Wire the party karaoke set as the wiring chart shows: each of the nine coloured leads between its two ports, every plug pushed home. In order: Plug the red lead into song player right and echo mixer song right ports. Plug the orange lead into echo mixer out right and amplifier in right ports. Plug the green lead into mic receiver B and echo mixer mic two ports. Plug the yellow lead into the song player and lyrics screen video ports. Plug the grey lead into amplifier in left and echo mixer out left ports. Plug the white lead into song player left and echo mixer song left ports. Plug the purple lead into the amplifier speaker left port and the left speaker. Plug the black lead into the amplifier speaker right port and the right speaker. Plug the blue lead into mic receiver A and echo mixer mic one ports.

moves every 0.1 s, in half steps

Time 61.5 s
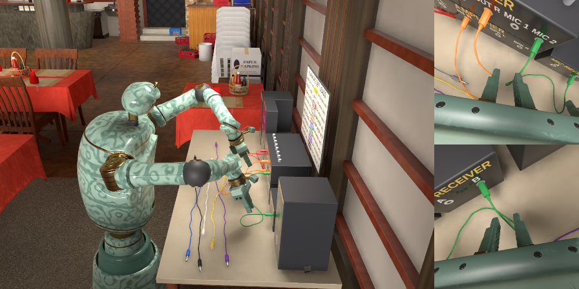C526 R535731576541590485465500406024e484657523 L536707635542590511526500404024e482640691

R459502469497538494500 L468500567502460496500
R461502469497536494500 L468502565502460496500
R462502467496536496500 L466504567503460494500
R462502465496536496500 L466504565505462495500
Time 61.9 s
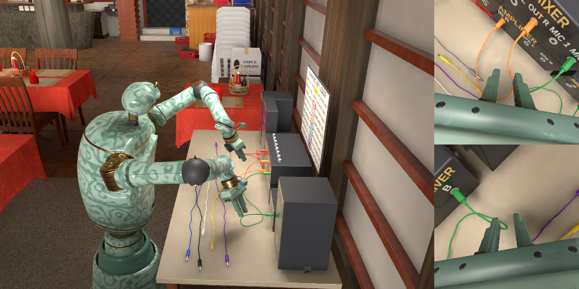C526 R527731569539588473442500418024e483655522 L530708648540588524552499415024e478639698

R462504467496538496500e499502494 L468506565505462495500
R462504467496538496500 L468510565504462496500
R460504467494538497500 L466512565504462496500
R459502469494536497500 L467514563506462497500
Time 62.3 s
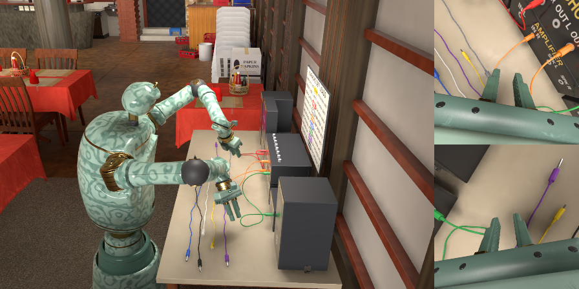C526 R519732563532586461423500437024e483655521 L523710662535586537573499431024e475638703

R459502469494536497500 L467516563506460497500
R460502467494536497500 L467518561506460497500
R460502467494536497500 L465520560506462497500
R459502469494536497500 L465522560506462497500
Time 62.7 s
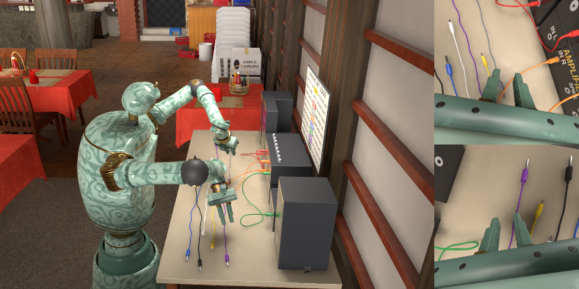C526 R511733556523584451409500459024e482654521 L517714675525584549589500454024e473639707

R457502469494536497500 L465524560506462499500
R457504469492538499500 L467526559506462499500
R459504469492536499500 L467534557508462499500
R459504471494536499500 L468544551508462499500
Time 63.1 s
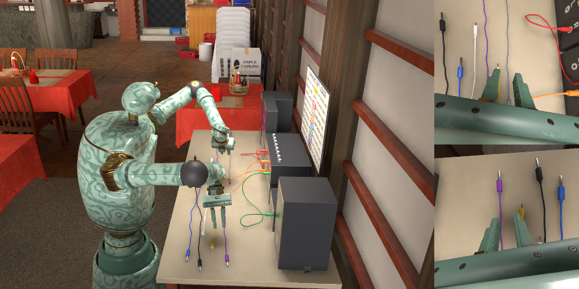C526 R502734550510581442401500484024e482655519 L510721687512581558598500480024e472642711

R459504471494534499500 L473566539506468499500
R465506474494532501500 L483580526504474498500
R476518483496526502500 L490576515504482500500
R485530490496518500500 L495558505502488500500
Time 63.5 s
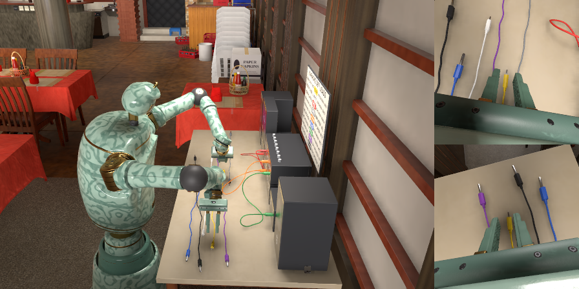C526 R496737545497579439400500505024e482658517 L507736692501579562600500498024e476652711

R491524495498510500500 L496532500
L498510500
R498498500 L498500500
L498498500500500500500
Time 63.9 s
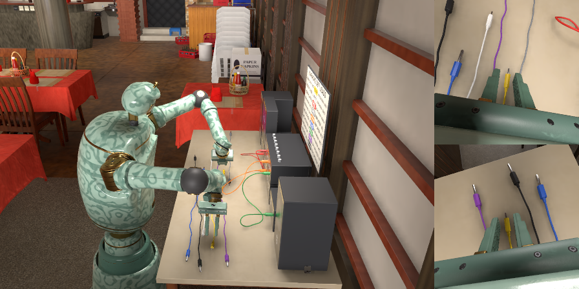C526 R495739545495579439400500508024e482661517 L507739692501579561600500499024e477655711

R500502500500500500497 L500502500500500500496
R504516502500504500500 L506516501500496500500
R508532503500506500500e507534509 L510534501500492500500
R508544503500506500500 L510546501
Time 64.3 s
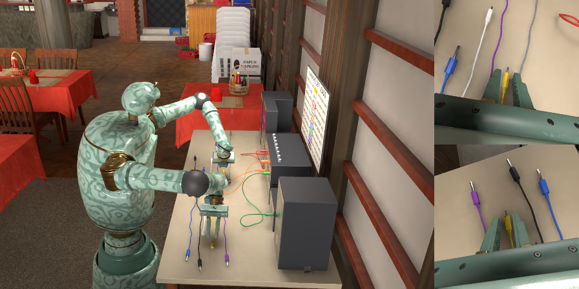C526 R497743545493579439401500511021e483664518 L509744692498579562600500503020e478657710

R504544502 L506546501500496500500
R500534502 L502536500
R498526500 L500526500
L500514500
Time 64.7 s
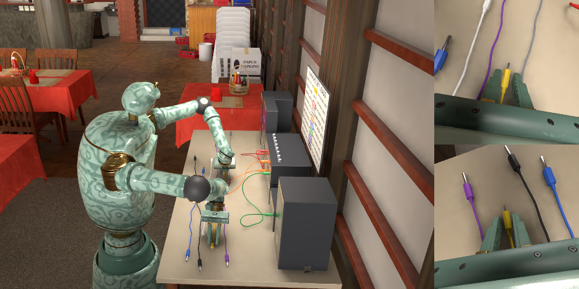C526 R497750545493579439401500512021e484670519 L509751692498579562600500504020e480663708

R498504500
L498504500
hold
R500500500500500500479 L498504500500500502480
hold
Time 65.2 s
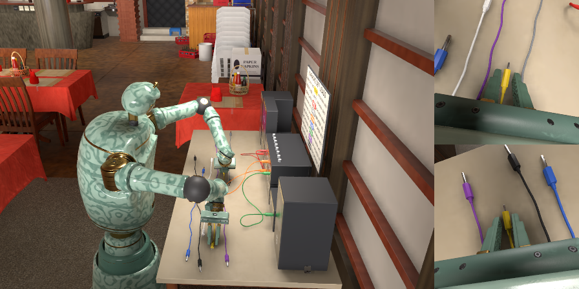C526 R497750545493579439401500512011e484670519 L510751692498578562600500504010e481663707

hold
hold
hold
hold
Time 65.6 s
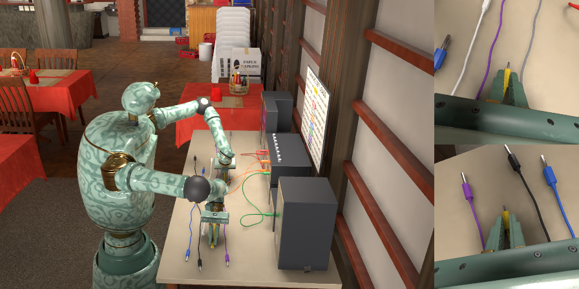C526 R497750545493579439401500512010e484670519 L510751692498578562600500504010e481663707

R500478502500496500500 L496480500498504500500
R505452507500492498500 L498454500498508498500
R514430522501486494500 L500422498498512496500
R524426539499478490500 L497406494500516496500
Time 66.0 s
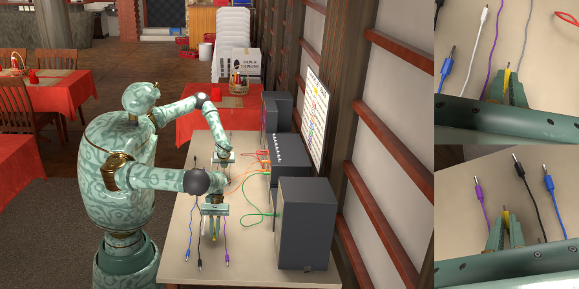C526 R499740548500579439400503504010e484663520 L509740692504579561600498497010e478657710

R536434556499470488500e503464523 L492402481501522494500e470438517
R544444570500468486500e506460549 L487408470499528492500
R546450574502468486500 L485422460499534490500
R546448576502466484500 L489438456499536488500
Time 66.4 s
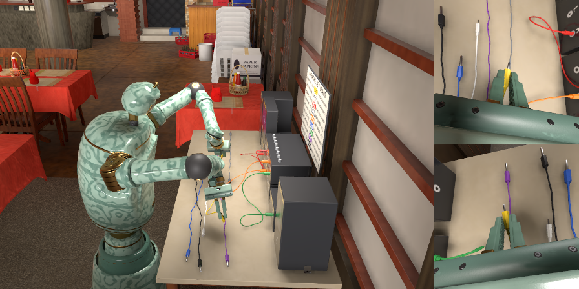C526 R508728563522578441403513481010e485654530 L507722685522579558597491476010e472645713

R544448576506464485500 L507450457497536490500
R546450576506466485500 L527456459495534489500
R545450578506466487500 L547460463495534489500
R545450578506466487500 L562464465495536489500
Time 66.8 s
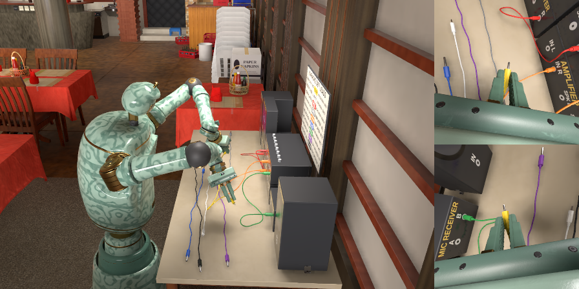C526 R517718579543577452412523458010e484647539 L514713677541578548586483453010e469639713

R543448578508466487500 L572466466493536489500
R542450575510466487500e498486518 L574468466493536489500
R542450573509466489500e499494512 L570468468493536491500
R538458569509468489500 L564472469493534491500
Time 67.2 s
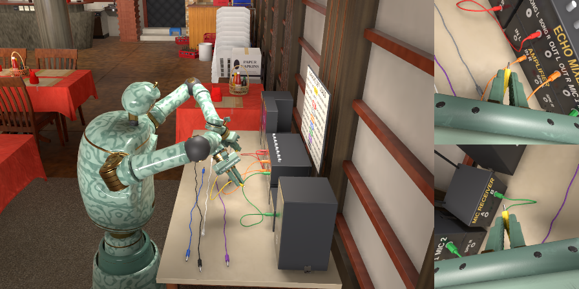C526 R526708594559575469427533440010e483644543 L529706670556577532571476433010e468639714

R528478554507476491500 L549490476493526493500
R516498534505484495500 L532508484495518495500
R508506517502490496500
R502502504502496498500 L502504498498504498500
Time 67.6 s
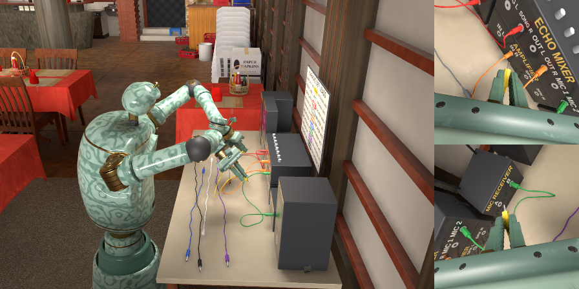C526 R530707601565573478435537434010e484645545 L535707667561576523562472427010e468642715

hold
L498500500
hold
hold
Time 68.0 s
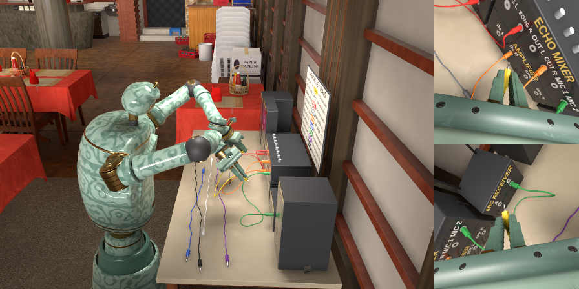C526 R530707601565573478435538434010e484645544 L534707667562575522562471427010e468642716

hold
R500500498 L500500498
L500500498
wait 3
B500501500
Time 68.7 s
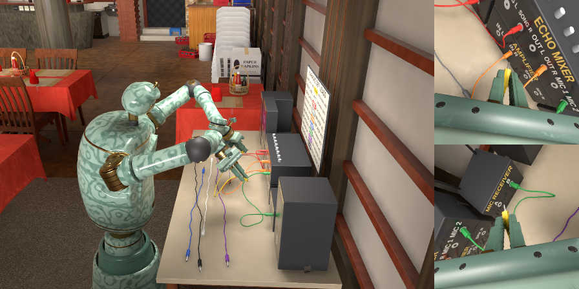C526 R530707600565573478435538434010e484645544 L535707667562575522562471427010e468643715

B500506500
B500513500
B500520500
B500527500
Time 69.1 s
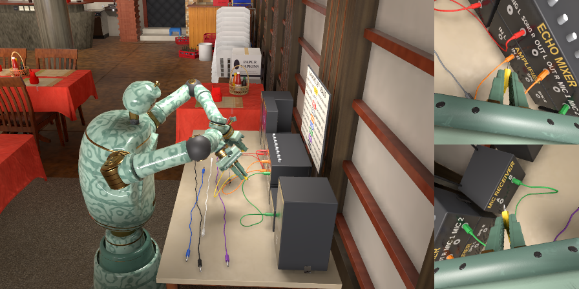C526 R530707605565573478435538434010e484645549 L535707671562575523562471427010e469642720

B500533500
B499540500
B499545500
B500550501
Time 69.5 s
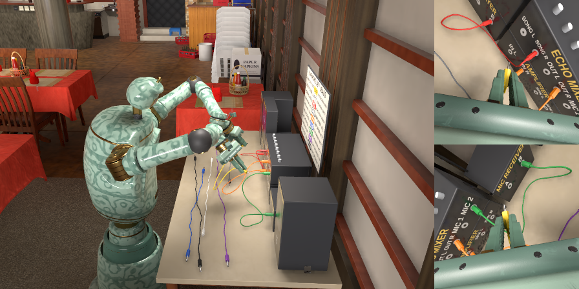C526 R530707621565573478435538434010e484645565 L535707687562575523562471427010e469642736

B500554501
B499558500
B499560500
B500562500
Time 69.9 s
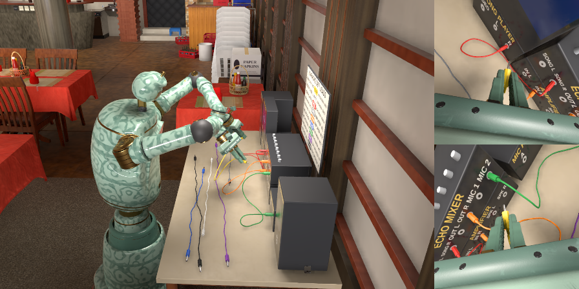C526 R531707645565573478435538434010e485645589 L536707711562575523562471427010e469643760

B500562501
B499562501
B499561501
B499559500
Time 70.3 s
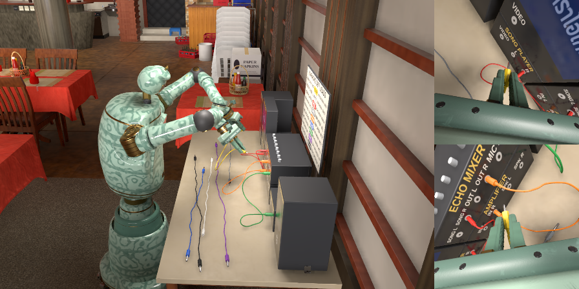C526 R532707671565573478435538434010e486645615 L536707737562576523562471427010e470643786

B500557500
B500553500
B500549500
B499544501
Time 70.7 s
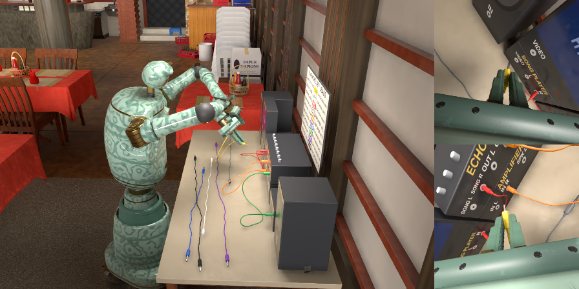C526 R532707693565573478435538434010e487645637 L537707760562576522562471427010e470643808

B499538501
B500533500
B500526500
B500519500
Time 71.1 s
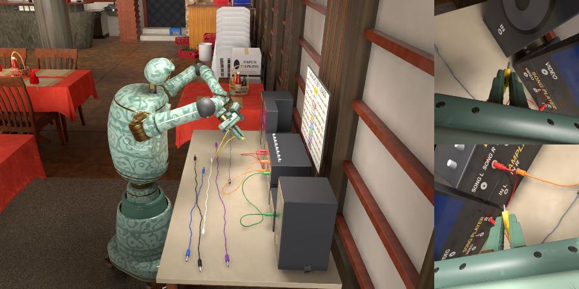C526 R533707708565573478435538434010e487645651 L537707774562576523562471427010e470643822

B500511500
hold
hold
R500500502 L500498498
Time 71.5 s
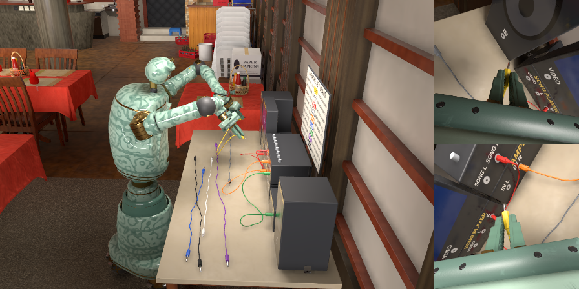C526 R533707710565573478435538434010e487645654 L537707777562576523562471427010e471643825

R504508517502492498500 L505498493498506498500
R508518535504486496500 L512498485496514498500
R514528552507478493500e506520519 L517498478495522495500
R517534564509472491500e505520523 L521496472493526495500
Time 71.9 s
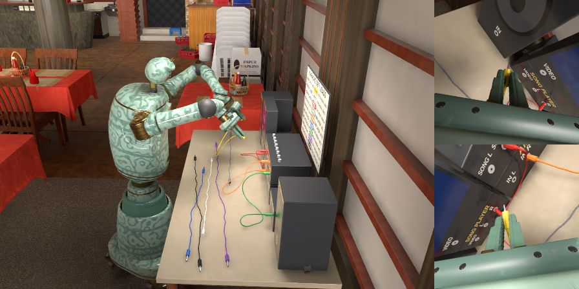C526 R535710716568572486442541430010e488648656 L539707774564575516555469422010e470644826

R520540573511468491500e508530521 L524494469491528495500
R519542577513468493500e507534523 L526496467491530495500
R521544579513466493500e508540521 L526496465491532495500
R519542579513466493500 L526494465491532495500
